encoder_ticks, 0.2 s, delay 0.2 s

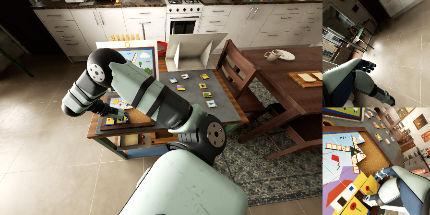R joints 121 -6 30 84 66 -56 113, 452 -158 41, 6 4 -100, -73 -68 -8, 49, tips 12 8 104, 20 69 105, 6 69 105, -9 36 47. L joints 170 63 37 111 75 -8 -42, 454 381 260, 0 0 -100, -99 -15 0, 81, tips 13 10 103, 18 -89 104, 3 -89 105, -11 -90 102. Torso joints 634. Base. Head -53 55. Camera 98 -54 576, 34 -46 -82, -80 -60 0
3422,1976,2392,3008,2797,1416,3339,49,12,8,104,20,69,105,6,69,105,-9,36,47,3985,2764,2469,3316,2902,1955,1569,81,13,10,103,18,-89,104,3,-89,105,-11,-90,102,634,0,0,2048,1442,2674

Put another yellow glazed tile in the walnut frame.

3436,2018,2442,3022,2773,1466,3378,57,13,4,104,20,73,105,6,73,105,-9,36,47,3985,2765,2468,3315,2902,1955,1568,81,13,10,103,18,-89,104,3,-89,105,-11,-90,102,634,0,0,2048,1444,2674
